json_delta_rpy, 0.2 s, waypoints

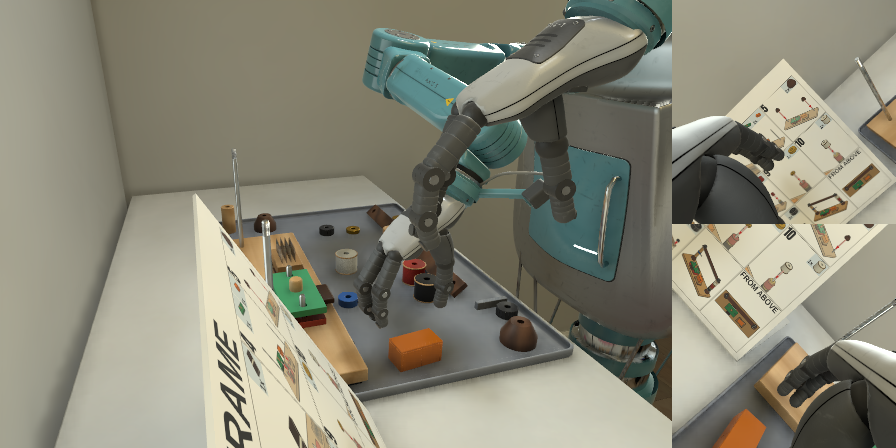R 486 138 80, 0 0 -100, 99 14 0, 69, tips 15 5 124, 22 89 126, 4 88 125. L 502 306 256, 0 0 -100, -100 0 0, 96, tips 15 12 123, 21 -106 124, 4 -106 125. Base. Camera 709 595 384, -26 -89 -37, -96 28 -1

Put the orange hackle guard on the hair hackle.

{"right": {"position": {"x": -6.8, "y": 7.3, "z": -14.0}, "rotation": {"roll": -0.1, "pitch": 0.0, "yaw": -1.2}, "thumb": {"thumb_x": 0.1, "thumb_y": 0.0, "thumb_z": 0.1}, "index": {"index_x": 0.0, "index_y": -0.4, "index_z": -0.1}, "middle": {"middle_x": 0.1, "middle_y": -0.4, "middle_z": -0.1}}, "left": {"position": {"x": 0.1, "y": -0.2, "z": 0.4}}, "base": {"forward": -0.1, "left": 0.0, "turn_left": 0.0}}
